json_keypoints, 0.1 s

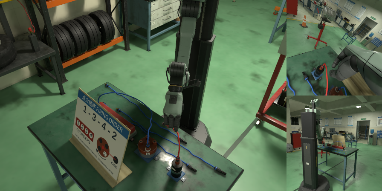R 703 170 1075, 5 11 -99, 99 13 7, 2, tips 20 42 149, 21 71 151, 8 53 89, -13 49 80. Base. Camera 1470 389 1920, -68 -35 -64, -45 90 -1
{"arm": {"points": [696.9, 156.8, 1194.2, 692.6, 169.0, 1074.4, 713.9, 171.9, 1075.8], "thumb": [19.6, 41.5, 149.0], "index": [21.4, 71.5, 150.5], "middle": [8.2, 52.8, 89.4], "ring": [-13.5, 48.5, 79.8]}, "base": [0.0, 0.0, 0.000]}

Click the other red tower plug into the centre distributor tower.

{"arm": {"points": [657.6, 144.0, 1189.1, 658.2, 153.8, 1069.1, 678.1, 153.5, 1070.9], "thumb": [19.6, 45.5, 147.0], "index": [22.4, 65.5, 148.5], "middle": [8.1, 52.2, 89.3], "ring": [-13.5, 48.1, 79.4]}, "base": [0.1, 0.0, 0.000]}
